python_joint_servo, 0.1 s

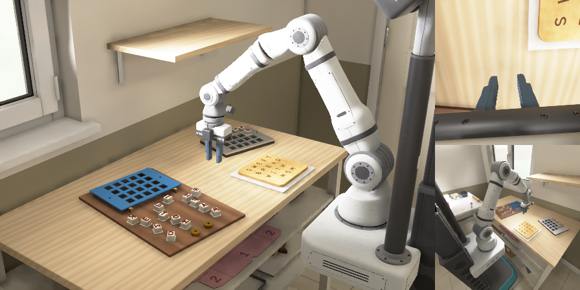R joints -2 26 106 0 48 93, 572 21 72, 0 0 -100, -100 0 0, 29. Torso joints 405. Base. Camera -370 1370 834, 52 -76 -40, -82 -57 0
arm.servo_j([-0.043, 0.462, 1.845, -0.005, 0.833, 1.618])
arm.gripper.move(0.029)
torso.move(0.405)
base.move(0.000, 0.000, 0.000)

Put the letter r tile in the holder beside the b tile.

arm.servo_j([-0.167, 0.446, 1.875, -0.005, 0.818, 1.680])
